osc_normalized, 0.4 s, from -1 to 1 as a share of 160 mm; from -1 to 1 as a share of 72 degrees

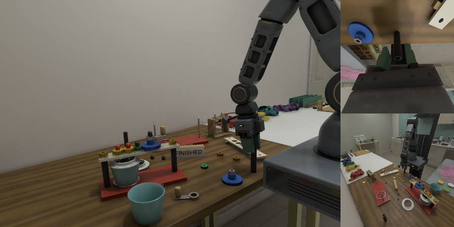R 310 64 90, -14 -3 -99, 19 -98 0, 35. Base. Camera -142 678 365, 83 -53 -19, -55 -83 -6

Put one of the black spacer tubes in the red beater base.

[-0.001, -0.001, -0.057, 0.000, 0.000, 0.000, 0.25, 0.000, 0.000, 0.000]
